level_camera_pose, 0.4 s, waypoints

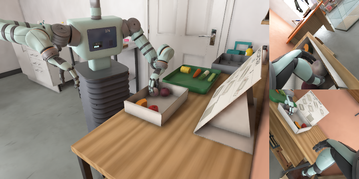R -279 276 626, 0 100 0, 89 0 -46, 65, tips 13 0 105, 18 77 106, 4 78 105. L 89 412 811, 0 100 0, 56 0 83, 52, tips 13 -6 105, 18 -72 106, 3 -71 105. Base. Camera 1315, -2 45 89, 100 4 0
R430569406500600500589500454065t500500500i500500500m500500500 L522603453500600500556500583052t500500500i500500500m500500500 B500500500

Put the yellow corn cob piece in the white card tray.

R430569407500600500589500454066m499500501 L527588458500600500555500583060t500502500i500497500m500495500
